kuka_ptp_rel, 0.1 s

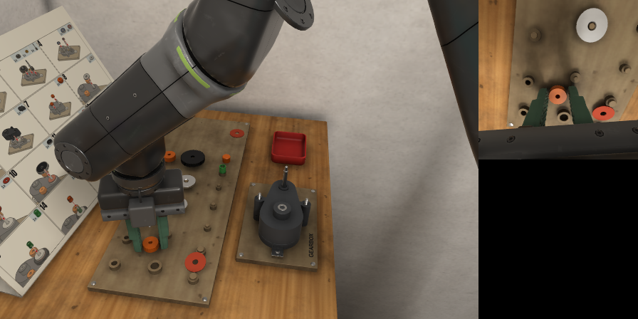R joints -33 50 83 0 48 57, 540 232 18, 0 0 -100, -41 -91 0, 28. Torso joints 495. Camera 128 360 498, 65 -45 -61, -56 -83 2

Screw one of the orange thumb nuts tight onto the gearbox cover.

GRIP(0.5)
